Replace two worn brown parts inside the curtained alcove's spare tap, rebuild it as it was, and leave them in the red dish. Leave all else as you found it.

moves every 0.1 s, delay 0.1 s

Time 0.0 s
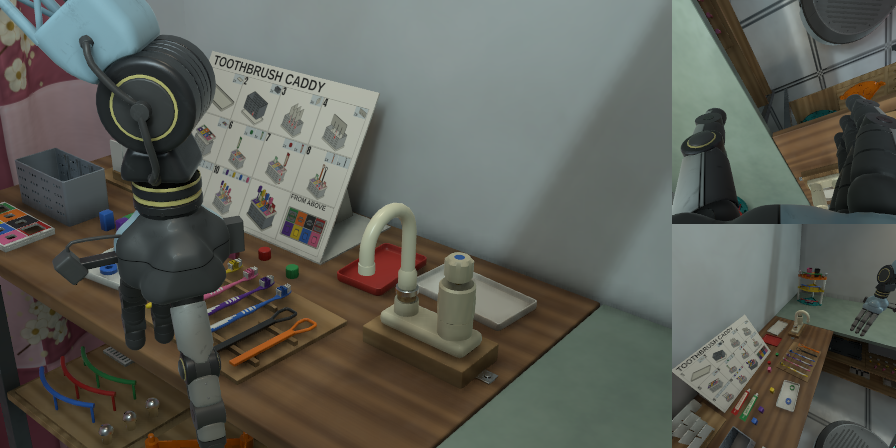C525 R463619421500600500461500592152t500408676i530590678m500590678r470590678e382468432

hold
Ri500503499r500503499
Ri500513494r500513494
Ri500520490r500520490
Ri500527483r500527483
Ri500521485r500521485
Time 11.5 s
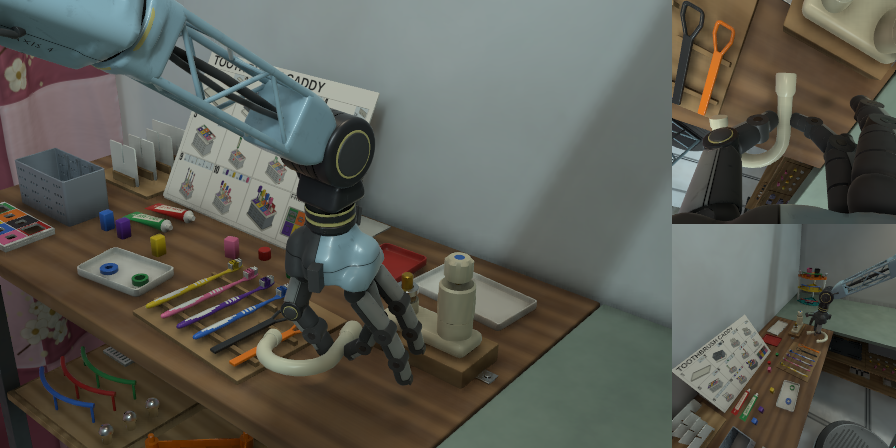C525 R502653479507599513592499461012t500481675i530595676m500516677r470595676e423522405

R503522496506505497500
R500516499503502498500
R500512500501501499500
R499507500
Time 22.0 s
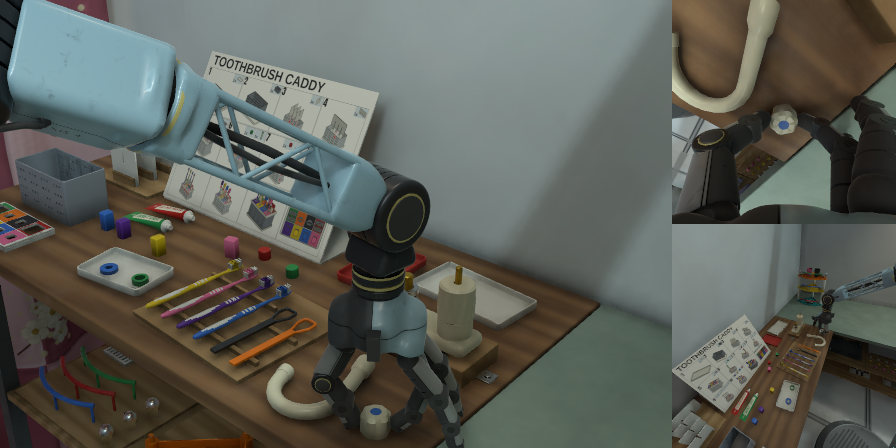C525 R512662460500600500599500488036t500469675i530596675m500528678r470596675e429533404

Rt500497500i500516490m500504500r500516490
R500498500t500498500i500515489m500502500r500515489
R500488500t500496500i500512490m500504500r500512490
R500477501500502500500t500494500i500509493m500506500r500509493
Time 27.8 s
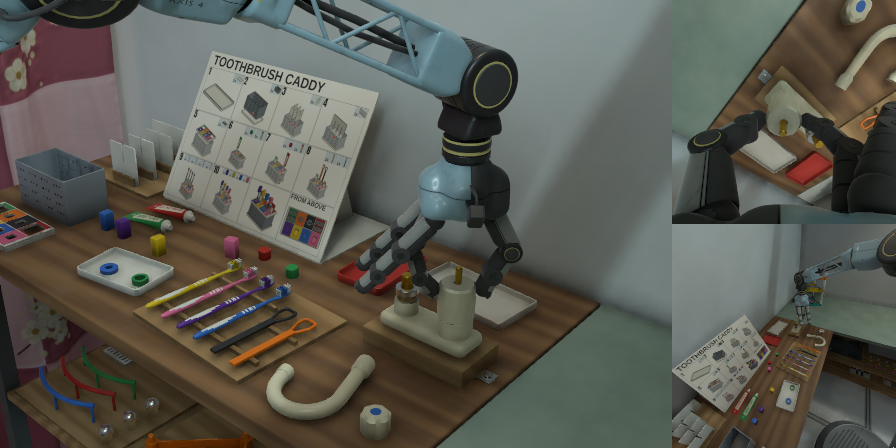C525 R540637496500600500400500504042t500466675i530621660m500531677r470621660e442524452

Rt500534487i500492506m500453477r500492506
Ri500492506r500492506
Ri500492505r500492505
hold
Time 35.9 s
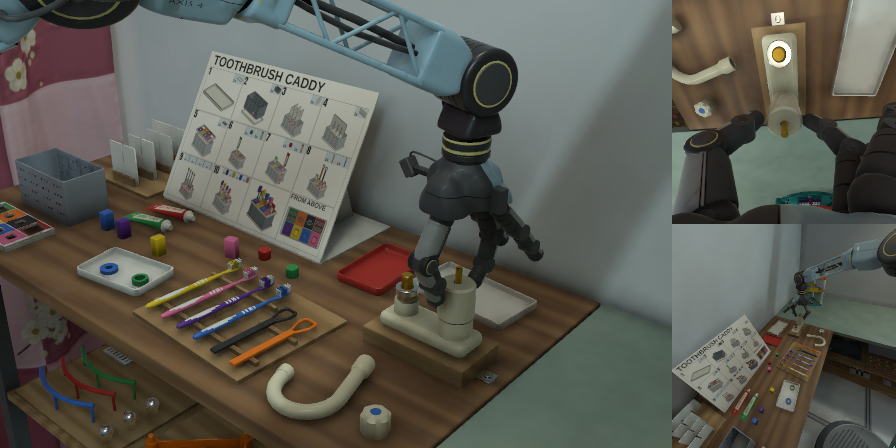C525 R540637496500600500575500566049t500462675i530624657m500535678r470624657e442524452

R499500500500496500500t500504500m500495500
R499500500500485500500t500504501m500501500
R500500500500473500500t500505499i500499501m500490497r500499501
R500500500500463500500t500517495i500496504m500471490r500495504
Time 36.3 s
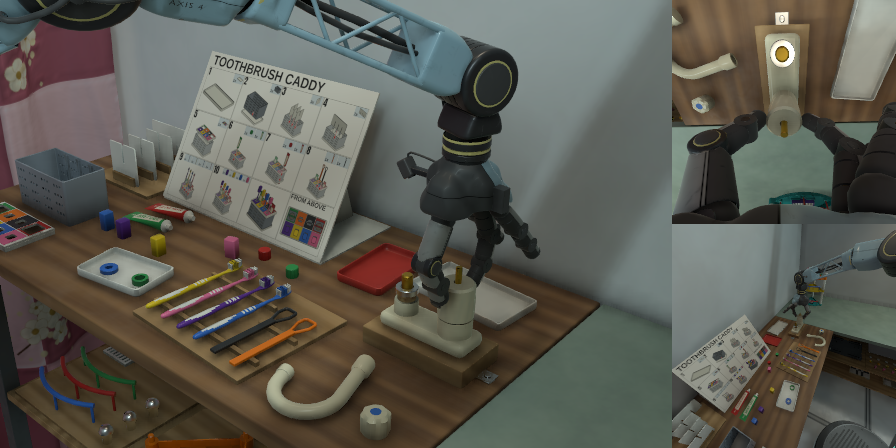C525 R540637496500600500565500576046t500465676i530624657m500534678r470624657e443525450

R500500500500458500500t500529489i500493506m500455480r500493506
R500499499500455500500t500532488i500491507m500452477r500492506
R500499500500454500500t500533487i500491507m500451476r500492506
R501499500500454500500i500494504r500492506
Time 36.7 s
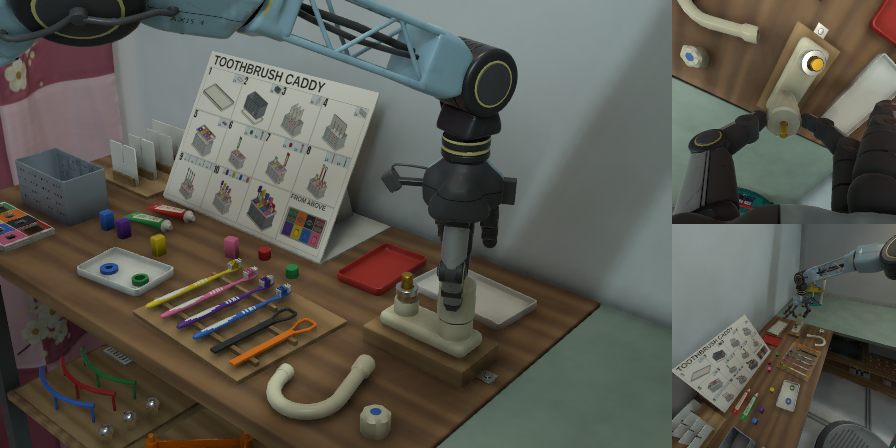C525 R540637496500600500510500599041t500466675i530614666m500531677r470617664e443528445

R501499500500454500500i500497502r500492505
R501499500500454500500r500492505e503515486
R501499500500455500500r500492505
R501499501500455500500i500502498r500492505
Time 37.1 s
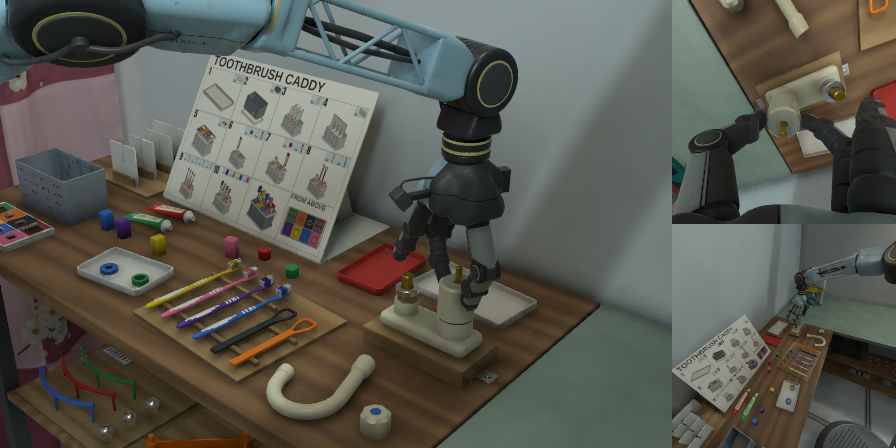C525 R540637496500600500447500585041t500466675i530606672m500531677r470607670e444534440

R500499501500455500500r500492504
R500499501500455500500
R500499501500456500500
R500499501500456500500r500496502
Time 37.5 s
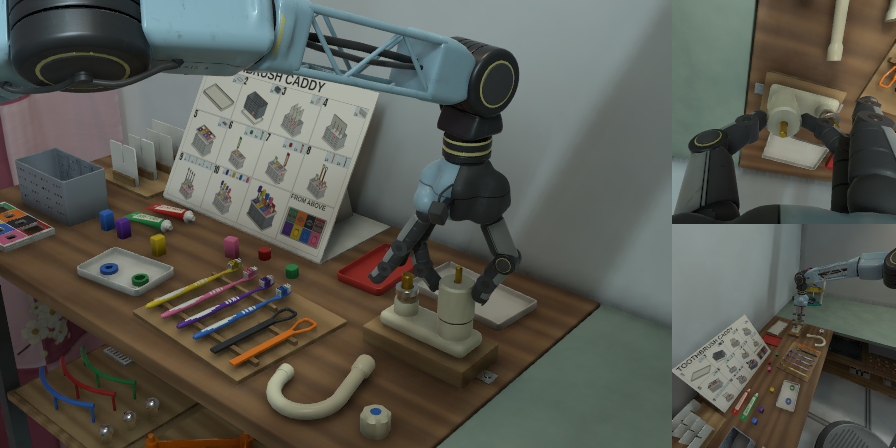C525 R540637496499600500407499536041t500466675i530602674m500531677r470598675e445538437

R500499501500456500500
R500499502500456500500
R500499502500456500500
R499499502500456500500
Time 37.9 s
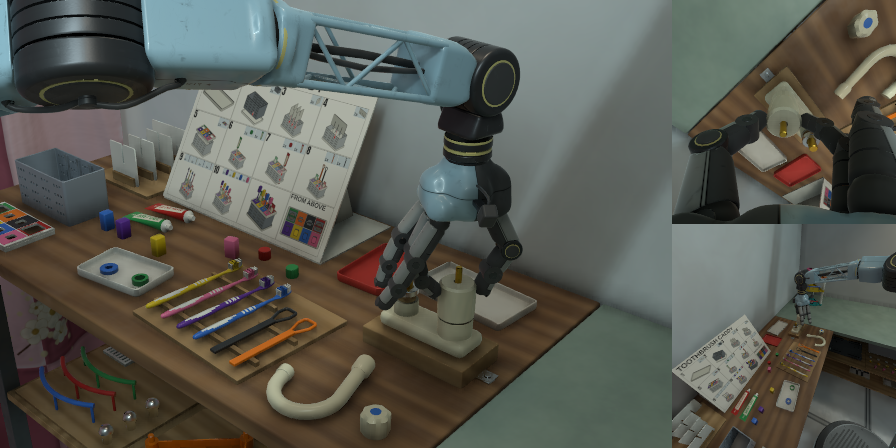C525 R540637496499600500403499474041t500466675i530602674m500531677r470595677e445541435

R499499502500456500500
R499499502500456500500
R499499501500456500500
R499499501500456500500e501511494
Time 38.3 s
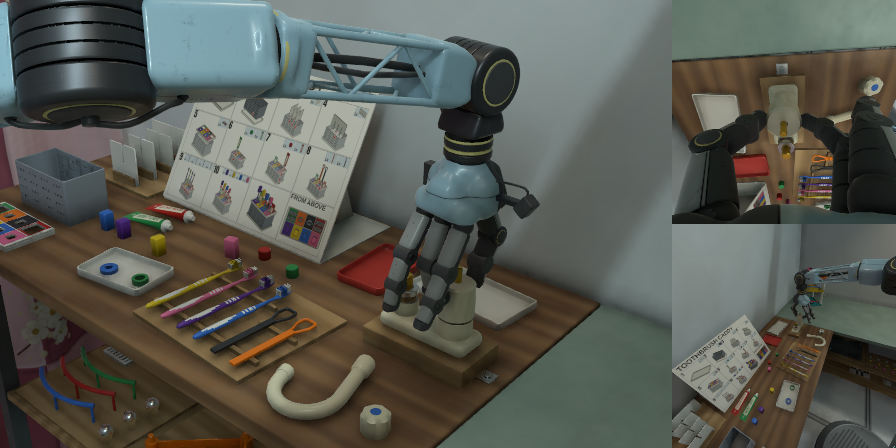C525 R541636496500600500437500422041t500466675i530602674m500531677r470594677e446545433

R498499501500456500500
R498499501500456500500
R498499501500456500500
R498499501500456501500
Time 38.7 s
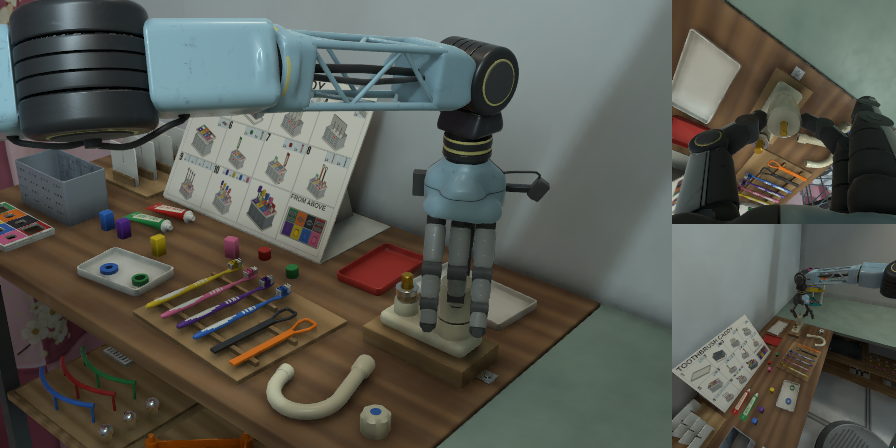C525 R541636496500600500495500400041t500466675i530602674m500531677r470594677e446549431

R498499501500456501500
R498499501500456500500
R498499500500456500500
R498499500500456500500
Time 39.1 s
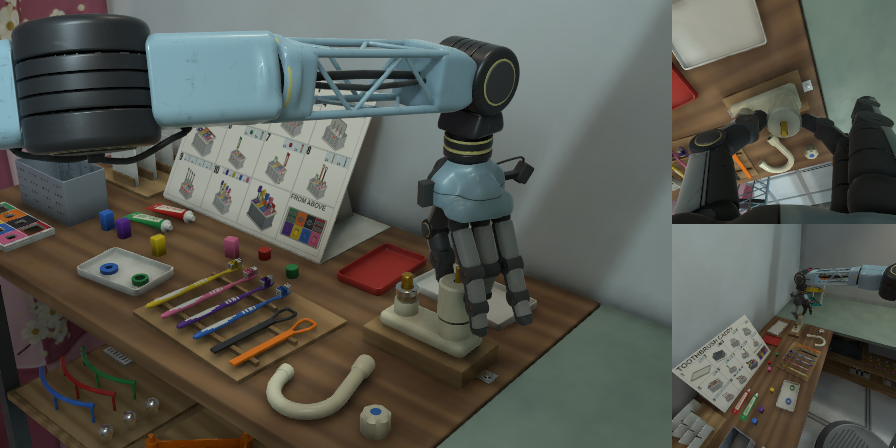C525 R541636496500600500555500417041t500467675i530602674m500531677r470594677e446551430

R498499500499456500500
R498499500499456500500
R499499500500457501500
R499499499500460501500
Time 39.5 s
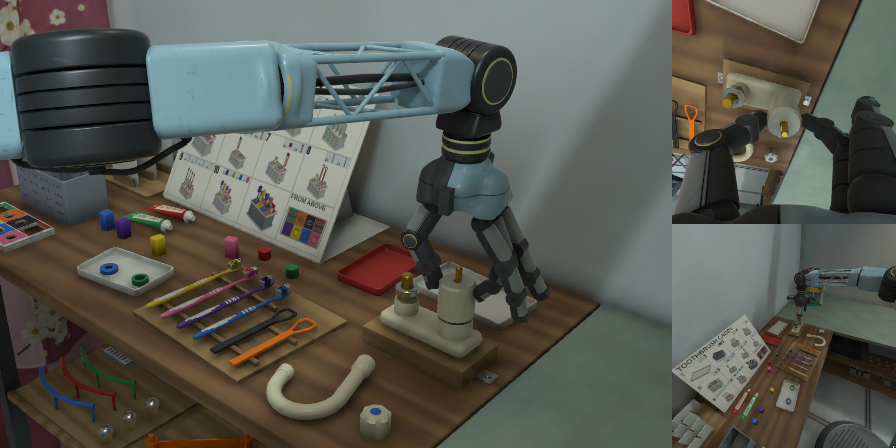C525 R540636496501600500594499465041t500467675i530602674m500531677r470594677e447554429

R499499499500466500500
R499499499500479500500
R499499499500491500500
hold
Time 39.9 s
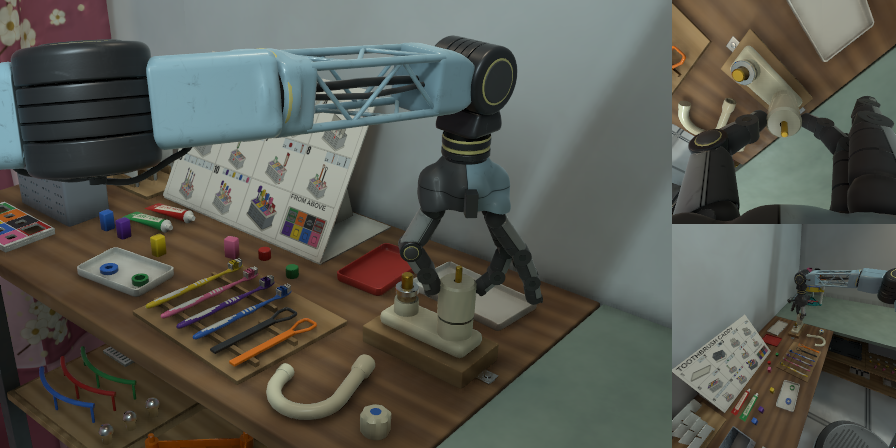C525 R540636496500600500600500505041t500467675i530602674m500531677r470594677e447555428

hold
R500499499500502500500t500526491i500506497m500460483
R500499499500503500500t500510498i500502499m500483496
R499499499500503500500t500499500i500499500m500500501
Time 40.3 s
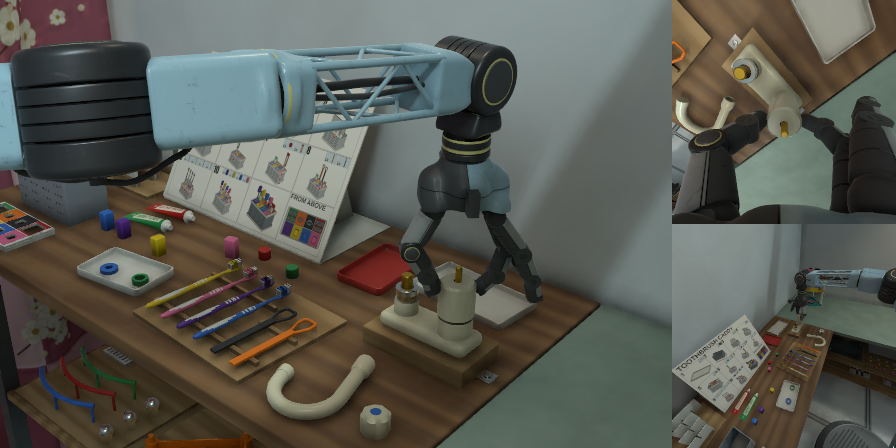C525 R540636496500600500600499505041t500466675i530604673m500531678r470594677e447555428

R499500499500503500500m500501500
R500500499499503501500i500498501
R500500500499505501500t500500499i500497502m500500499
R500500501500515500500t500497500i500501500m500502500r500506497
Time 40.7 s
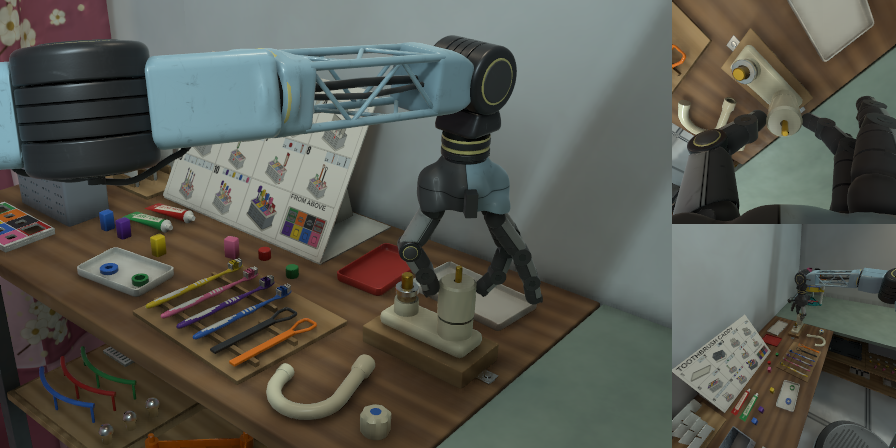C525 R540636496500600500600500501046t500464675i530602674m500534678r470594677e447555429

R500500500500527499500t500494500i500509494m500505500r500513493
R500500499500536500500t500493501i500512492m500506500r500517491
R500500501500541500500t500496501i500515489m500503500r500518489e499490504
R499500500501543500500r500514490
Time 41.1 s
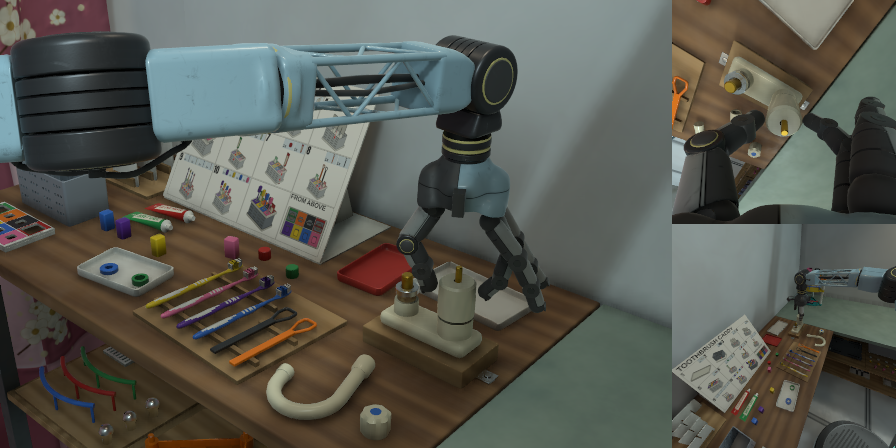C525 R540636496500600500592500462056t500459676i530607671m500539678r470610669e447552430

R499499500500544499500i500509493r500509493
R500499500500544500500i500505496r500508493
R500500501500544500500i500505496
R500500501501544500500
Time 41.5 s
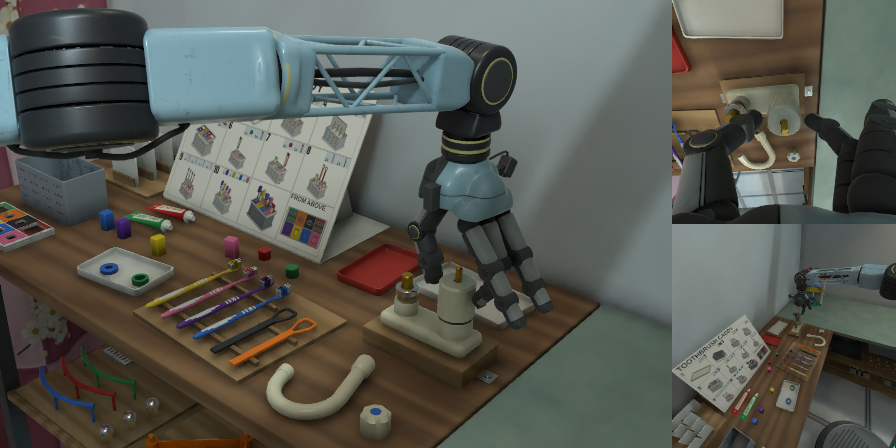C525 R540636496500600500552500415057t500458676i530616665m500539678r470622659e446549431

R500500500500544499500i500505496r500503497
R500499500500543500500i500505496
R499500500500543500500i500505495r500504496
R500500500500544500500
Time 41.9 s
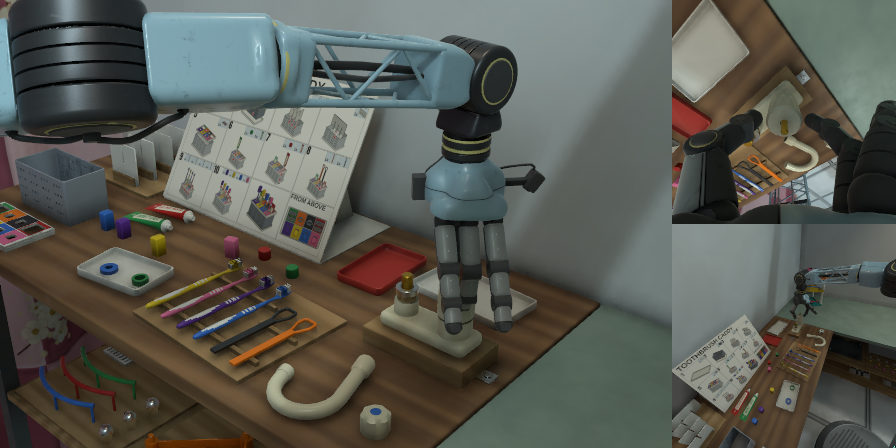C525 R540636496500600500492500400057t500458676i530621660m500539678r470622660e446545433

R500499500500544500500i500504496
R500499500500544500500
R500500499500544499500
R500500500500543499500
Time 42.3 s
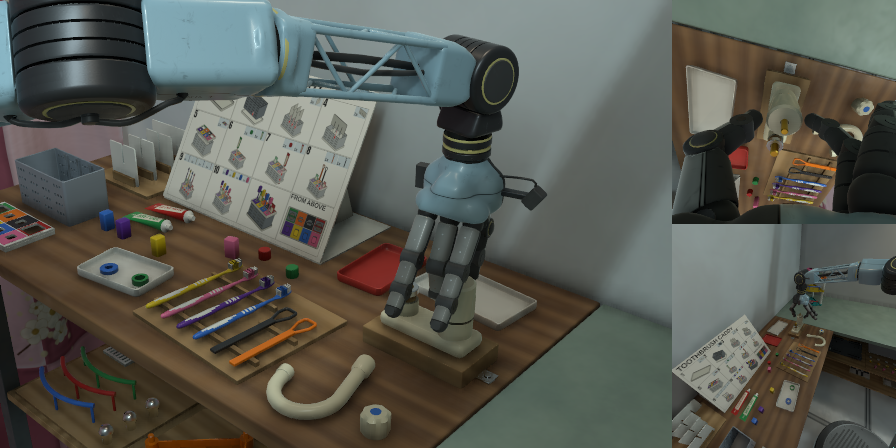C525 R540636496500600500434500425057t500458676i530621661m500539678r470622659e445542434

R500499501500543500500
R500499501500544500500
R500500500500544500500
R500500499500544500500i500505496
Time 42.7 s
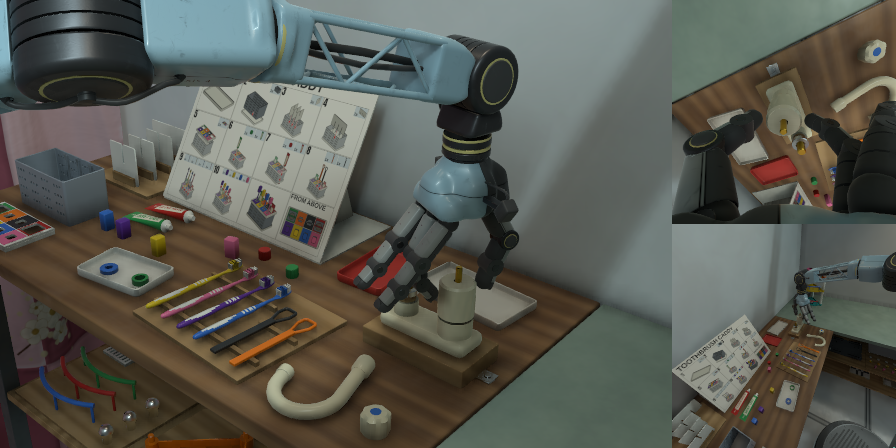C525 R540636496500600500402500478057t500458676i530621660m500539678r470622659e445538437

R500499499500544500500
R500500500500544500500
R500500501500545500500i500501499
R500499500500545500500
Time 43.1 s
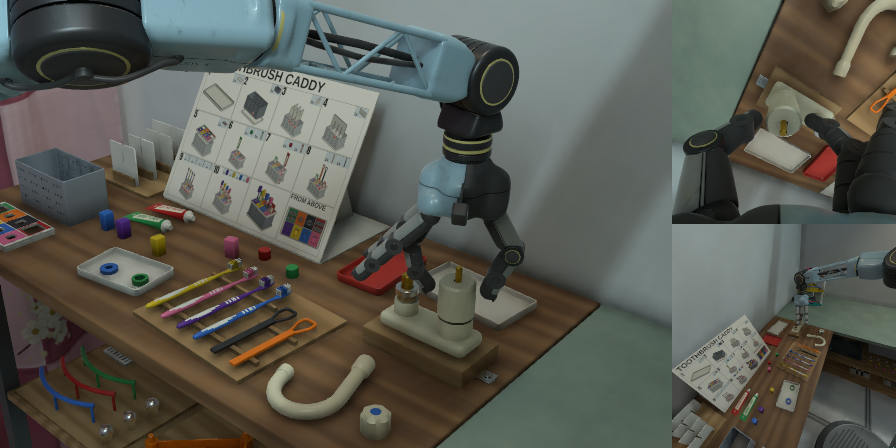C525 R540636496500600500408500540057t500458676i530625657m500539678r470622659e444534440

R500499499500545500500
R499500500500545499500
R499500501500546499500
R499499501500546500500
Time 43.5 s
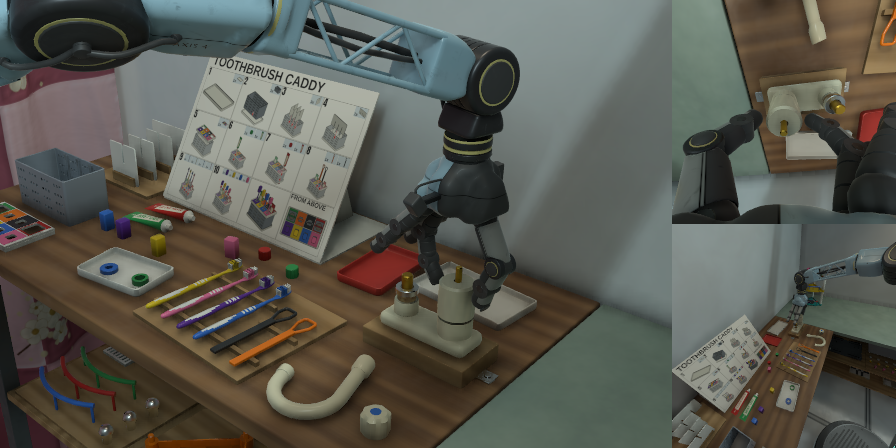C525 R540636496500600500452500588057t500458676i530625657m500539678r470622659e444530444

R500499499501545500500
R501500499500545500500
R500500500500545500500
R499500501500546500500
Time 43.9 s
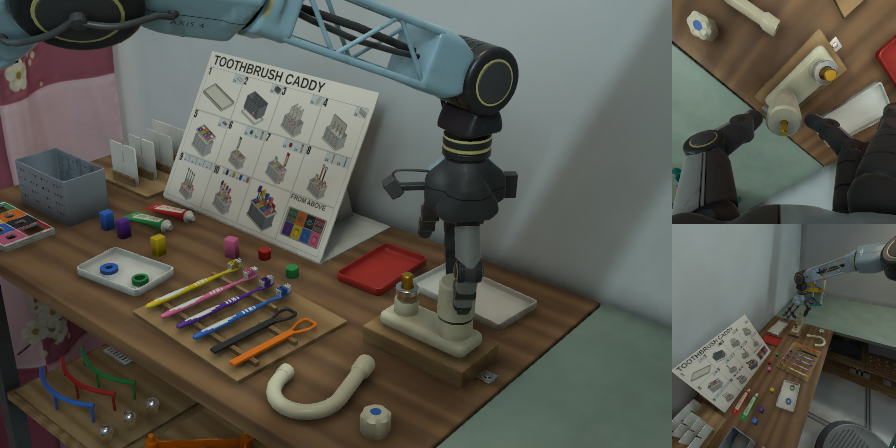C525 R540636496500600500515500599057t500458676i530625657m500539678r470622659e443526448

R499499500500545500500
R500499500500540500500
R500500500500533500500
R500500500500520500500
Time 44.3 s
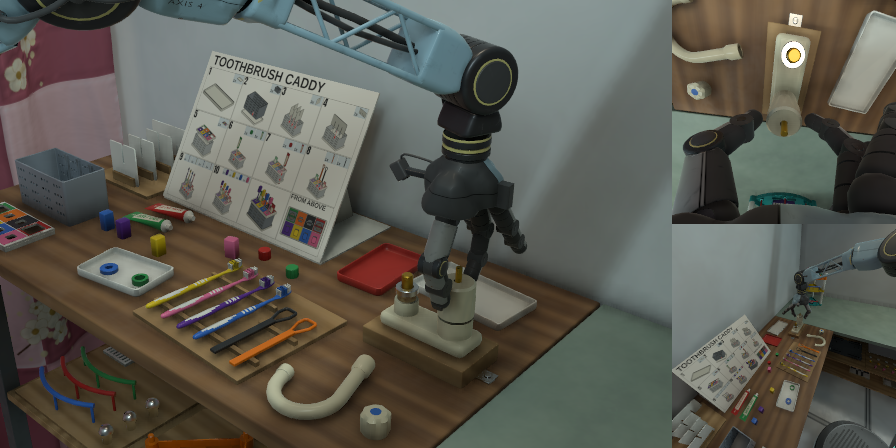C525 R540636496500600500569500572057t500458676i530625657m500539678r470622659e442523453

hold
hold
hold
Rt500502500m500498500r500503497
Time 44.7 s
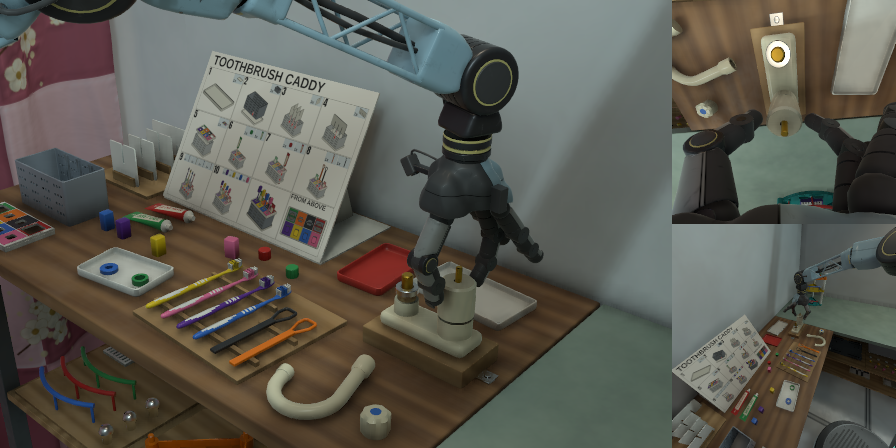C525 R540636496500600500577500564057t500458676i530625657m500539678r470622659e442523453

R500500500500498499500t500505500m500495500
R500500500t500505500m500495500
R500499500500498500500t500506500m500495500
R500500500500498500500t500506500m500495500
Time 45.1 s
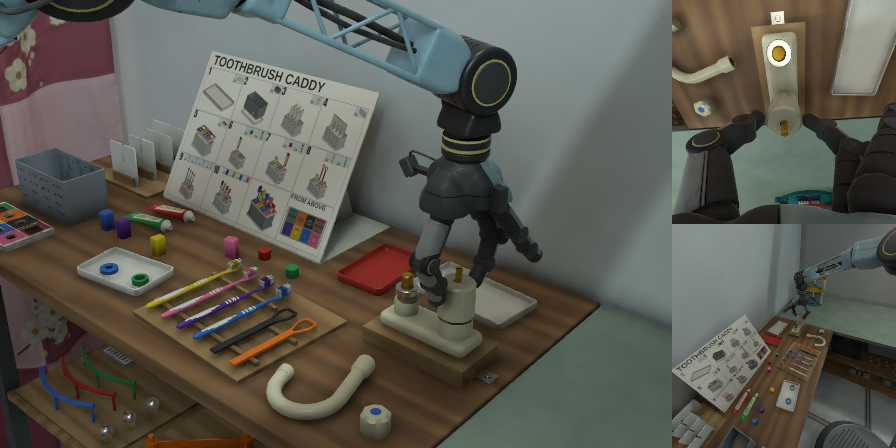C525 R540636496500600500576500565048t500463676i530625657m500534678r470621660e442523453

R500500500500495500500t500506500m500499500
R499500500500485500500t500506498i500499501m500491498r500503497
R500500500500474500500t500518494i500495504m500472490r500500499
R500500500500463500500t500529489i500493506m500455480r500497503
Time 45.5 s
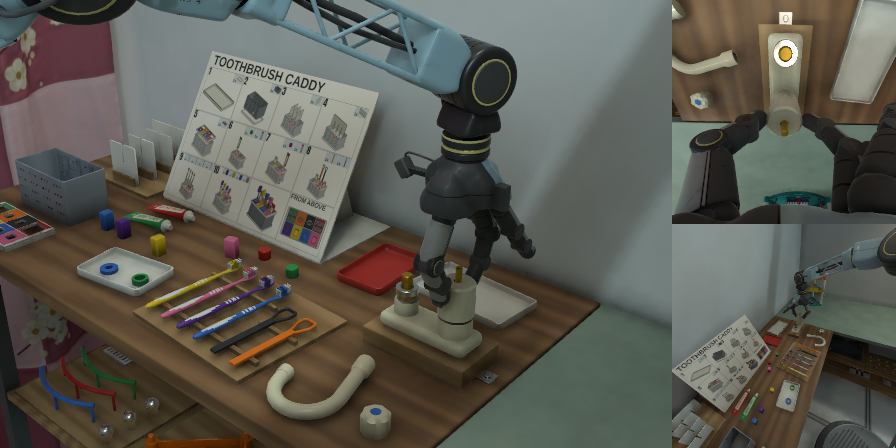C525 R540636496500600500561500579043t500466676i530624658m500533678r470620661e442523451

R500499501500457501500t500532487i500493506m500451477r500494505
R500499500500455501500t500533487i500492506m500451477r500494505
R500499500500454500500i500492506r500493505
R500499500500454500500i500492506m500452477r500494504
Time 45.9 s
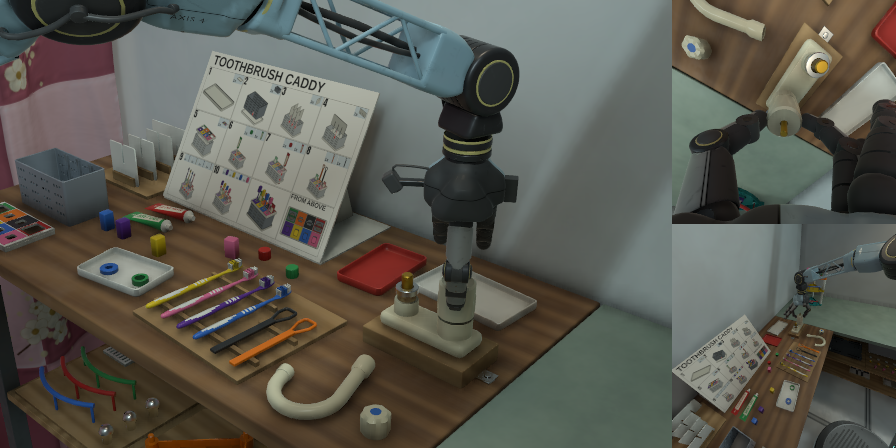C525 R540636496500600500502500600041t500467676i530614666m500531677r470612667e443527446

R500499500500454500500i500492505r500496503
R500499501500455500500i500492505r500495503
R499499501500455500500e503512488
R500499501499454500500i500494504r500498501e503516486
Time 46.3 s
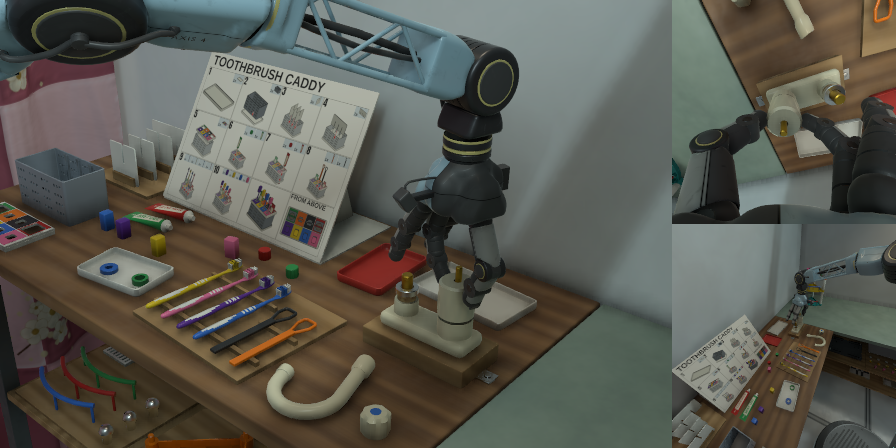C525 R540636496500600500441500581041t500467676i530605672m500531677r470606672e444532442

R500499501500454500500i500495503r500497501
R500499501500455500500
R499499501500456500500i500499500r500496502
R499499501500456500500r500494503
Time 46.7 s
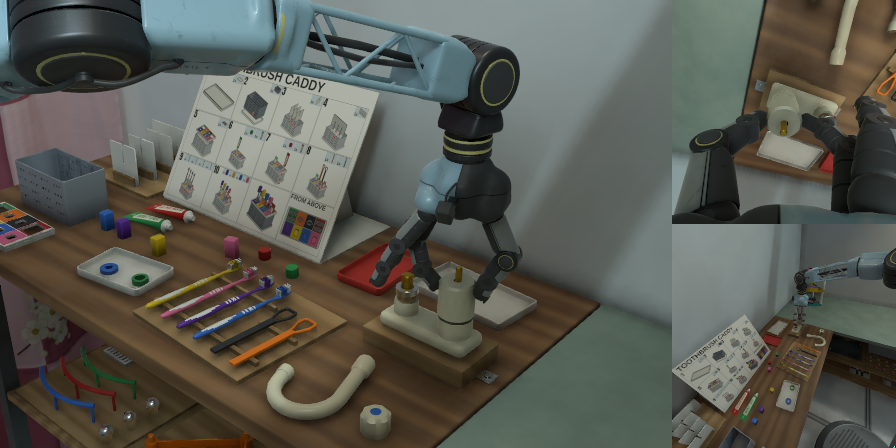C525 R540636496500600500404500529041t500467676i530600675m500531677r470602673e445537437

R499499501500456500500i500499500
R499499501500456500500i500497501r500496502
R499499501500457500500r500497501
R499499501500457500500i500496501r500497501
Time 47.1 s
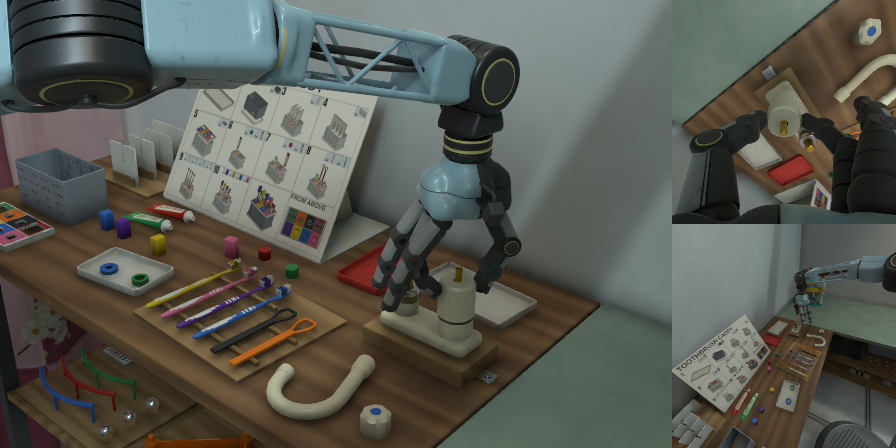C525 R540636496500600500406500467041t500467676i530598675m500531677r470597676e445541435

R499499501500456500500
R499499501500456500500
R499499501500456500500
R499499501500456500500
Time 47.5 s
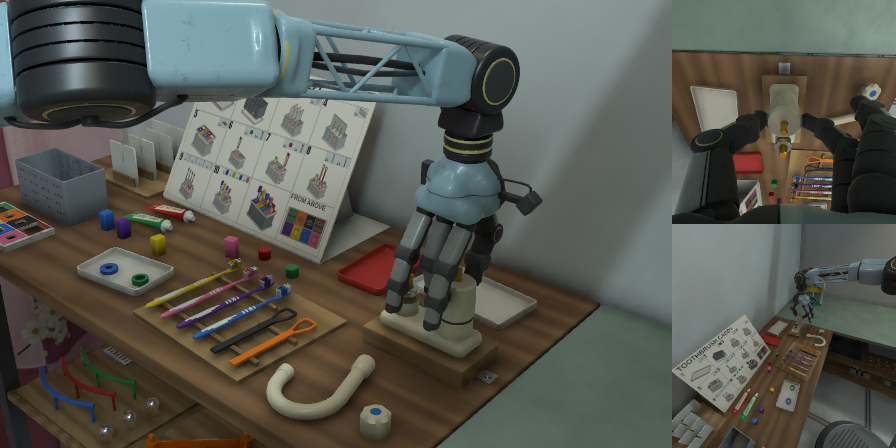C525 R540636496500600500443500418041t500467675i530595676m500531677r470595676e446544433

R499499500500456500500
R499499500500456500500
R499499500500456500500
R499499500500456500500
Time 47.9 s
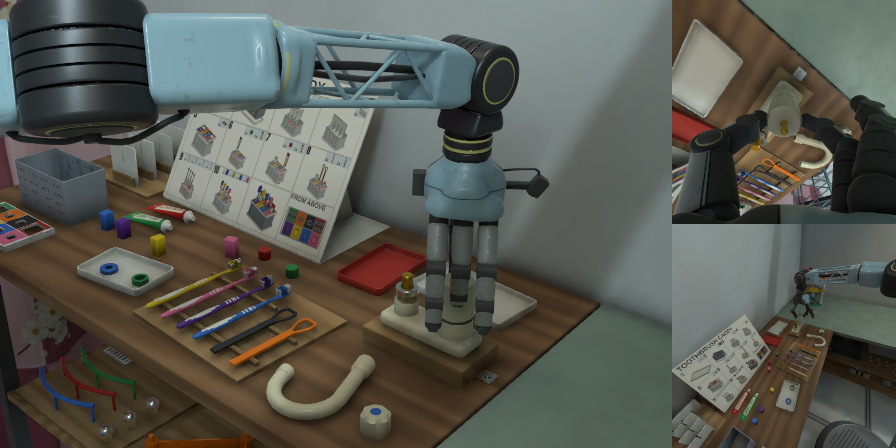C525 R540636496500600500503500400041t500467675i530595676m500531677r470595676e446547431

R499499500500456500500
R499499500500456500500
R499500500500456500500
R499500500500456500500
